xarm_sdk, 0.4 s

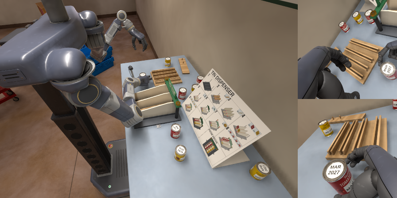R 329 341 43, 0 83 -56, 100 0 -1, 67, tips 15 6 124, 24 87 125, 7 89 125, -10 40 66, -22 39 60. L 333 439 244, 0 0 -100, -87 50 0, 52, tips 15 -13 124, 24 -80 125, 6 -80 125, -10 -40 66, -21 -39 60. Base. Camera 247 -596 720, 9 71 -69, 98 -17 -5
right.set_servo_cartesian([329.1, 340.6, 43.0, -179.1, -55.9, 89.3])
right.set_gripper_position(594)
right.move_thumb(14.9, 6.1, 124.3)
right.move_index(23.9, 87.2, 125.2)
right.move_middle(6.6, 89.1, 125.2)
right.move_ring(-10.1, 40.3, 65.9)
right.move_little(-21.6, 39.1, 59.6)
left.set_servo_cartesian([332.5, 439.0, 244.0, -179.9, -0.1, -119.7])
left.set_gripper_position(461)
left.move_thumb(15.0, -13.2, 124.1)
left.move_index(23.8, -80.1, 125.2)
left.move_middle(6.3, -80.3, 125.2)
left.move_ring(-9.9, -40.0, 65.9)
left.move_little(-21.3, -39.2, 59.5)
base.move(0.0, 0.0, 0.0)

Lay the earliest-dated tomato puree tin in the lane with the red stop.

right.set_servo_cartesian([329.2, 350.7, 30.9, -179.1, -56.2, 89.2])
right.set_gripper_position(457)
right.move_thumb(14.9, 14.1, 124.3)
right.move_index(23.9, 79.1, 125.1)
right.move_middle(6.5, 81.1, 125.1)
right.move_ring(-10.2, 40.4, 65.1)
right.move_little(-21.1, 39.2, 59.2)
left.set_servo_cartesian([332.4, 438.8, 244.2, -179.9, -0.1, -119.7])
left.set_gripper_position(462)
left.move_index(23.8, -80.3, 125.2)
left.move_middle(6.2, -80.7, 125.2)
left.move_ring(-10.0, -40.3, 65.5)
left.move_little(-21.0, -39.2, 59.6)
